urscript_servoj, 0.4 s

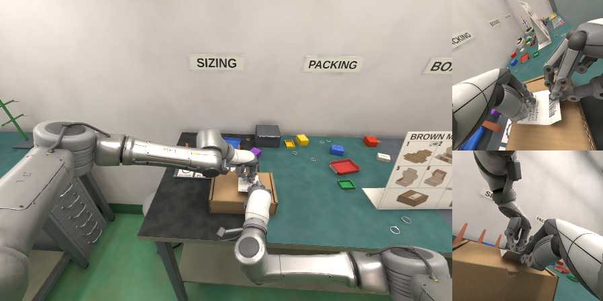R joints 47 26 -89 101 -42 -95 120, 619 -4 916, 81 10 -57, 58 -25 78, 0, tips 17 41 134, 26 52 135, 7 57 136, -11 46 60. L joints 74 44 -88 98 64 -26 23, 690 12 904, 8 -13 -99, -51 85 -15, 0, tips 18 -48 130, 27 -56 136, 6 -51 132, -11 -45 65. Torso joints 734. Base. Head 9 37. Camera 140 14 1447, 79 12 -60, 15 -99 0
servoj([0.8286, 0.4614, -1.5574, 1.7667, -0.7306, -1.6616, 2.1008]) # right
rq_move(255) # right
set_thumb([0.017, 0.041, 0.134]) # right
set_index([0.026, 0.052, 0.135]) # right
set_middle([0.007, 0.057, 0.136]) # right
set_ring([-0.011, 0.046, 0.060]) # right
servoj([1.2922, 0.7704, -1.5376, 1.7043, 1.1089, -0.4572, 0.4016]) # left
rq_move(255) # left
set_thumb([0.018, -0.048, 0.130]) # left
set_index([0.027, -0.056, 0.136]) # left
set_middle([0.006, -0.051, 0.132]) # left
set_ring([-0.011, -0.045, 0.065]) # left
set_torso([0.734])
set_base([0.000, 0.000, 0.0000])
set_head([0.1490, 0.6447])

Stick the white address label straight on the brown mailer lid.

servoj([0.8447, 0.4400, -1.5214, 1.7685, -0.7063, -1.6911, 2.0579]) # right
rq_move(251) # right
set_thumb([0.016, 0.039, 0.134]) # right
set_index([0.026, 0.058, 0.137]) # right
set_middle([0.007, 0.059, 0.136]) # right
set_ring([-0.011, 0.046, 0.061]) # right
servoj([1.2860, 0.7664, -1.5438, 1.6977, 1.1030, -0.4609, 0.4006]) # left
set_thumb([0.018, -0.045, 0.131]) # left
set_middle([0.006, -0.054, 0.134]) # left
set_ring([-0.011, -0.045, 0.066]) # left
set_base([0.000, 0.000, -0.0004])
set_head([0.1477, 0.6447])
